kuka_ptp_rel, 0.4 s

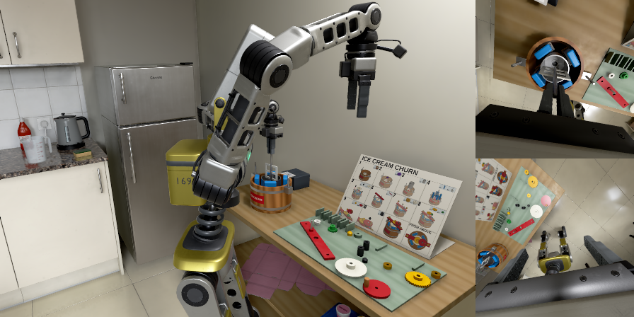R joints 158 11 -130 65 -25 106 -141, 391 -100 575, 0 0 -100, 0 -100 0, 110. L joints 76 129 -72 115 -79 93 32, 163 545 273, 0 -1 -100, 70 -72 0, 9. Torso joints 464. Base. Camera 205 -955 712, -13 95 -30, 99 12 -2

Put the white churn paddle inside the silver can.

R: PTP_REL {A1 0.00, A2 -0.03, A3 0.01, A4 -0.15, A5 0.01, A6 0.12, A7 -0.04}
L: PTP_REL {A1 -0.13, A2 -0.09, A3 -8.21, A4 1.22, A5 -3.54, A6 -7.64, A7 0.09}
L: GRIP(0.3)
